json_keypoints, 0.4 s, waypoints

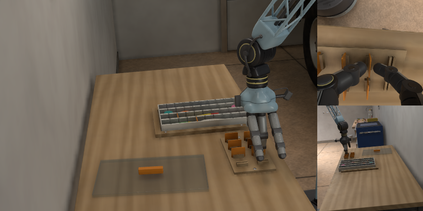R 524 168 47, 3 9 -100, 36 93 10, 11, tips 0 -19 176, 30 125 157, 0 16 178, -30 125 157. Camera 1320 1208 723, -39 -84 -38, -89 45 -7
{"arm": {"points": [520.1, 156.8, 166.6, 518.5, 153.0, 45.6, 530.0, 182.2, 48.7], "thumb": [0.0, -18.7, 176.1], "index": [30.3, 124.7, 156.8], "middle": [0.0, 16.1, 178.5], "ring": [-30.3, 124.5, 157.2]}}

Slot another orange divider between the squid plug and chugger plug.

{"arm": {"points": [520.9, 157.3, 166.0, 521.4, 158.7, 45.5, 529.4, 177.1, 47.5], "thumb": [0.0, -12.7, 176.1], "index": [30.3, 124.6, 156.9], "middle": [0.0, 10.0, 178.5], "ring": [-30.3, 124.5, 157.4]}}
